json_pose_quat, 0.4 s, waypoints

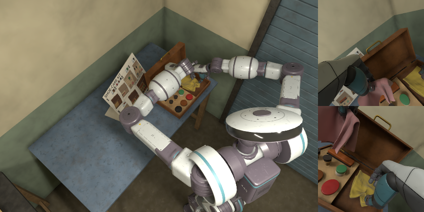R 733 -280 109, 0 1 -100, 93 36 0, 40, tips 21 28 153, 30 88 154, 6 88 154. L 736 -62 258, 0 0 -100, -96 -28 0, 0, tips 20 -46 154, 30 -64 155, 7 -63 153. Base. Camera -144 510 1608, 46 -25 -85, -48 -88 0
{"right": {"position": [0.733, -0.280, 0.109], "rotation": [0.003, -0.564, -0.826, -0.002], "gripper": 0.040, "thumb": [0.021, 0.028, 0.153], "index": [0.030, 0.088, 0.154], "middle": [0.006, 0.088, 0.154]}, "left": {"position": [0.736, -0.062, 0.258], "rotation": [0.001, 0.802, -0.598, 0.001], "gripper": 0.000, "thumb": [0.020, -0.046, 0.154], "index": [0.030, -0.064, 0.155], "middle": [0.007, -0.063, 0.153]}, "base": [0.000, 0.000, 0.000]}

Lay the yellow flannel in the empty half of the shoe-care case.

{"right": {"position": [0.731, -0.278, 0.106], "rotation": [0.002, -0.561, -0.828, -0.004], "thumb": [0.022, 0.028, 0.153]}, "left": {"position": [0.735, -0.062, 0.258], "rotation": [0.001, 0.802, -0.598, 0.000], "thumb": [0.025, -0.080, 0.139], "index": [0.028, -0.040, 0.145], "middle": [0.007, -0.054, 0.149]}}
